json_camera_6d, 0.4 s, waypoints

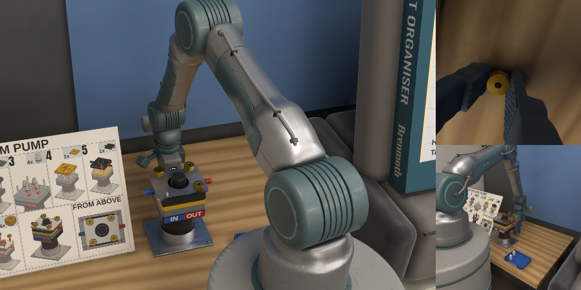R -136 125 1637, -5 81 58, -33 -56 76, 22. Base. Camera 1086, 5 -81 -59
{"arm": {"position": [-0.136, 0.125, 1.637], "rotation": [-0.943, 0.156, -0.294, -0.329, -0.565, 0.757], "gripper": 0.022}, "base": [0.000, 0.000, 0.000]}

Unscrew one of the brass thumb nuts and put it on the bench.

{"arm": {"position": [-0.136, 0.127, 1.639], "rotation": [-0.943, 0.156, -0.293, -0.329, -0.565, 0.757], "gripper": 0.032}, "base": [0.000, 0.000, 0.000]}
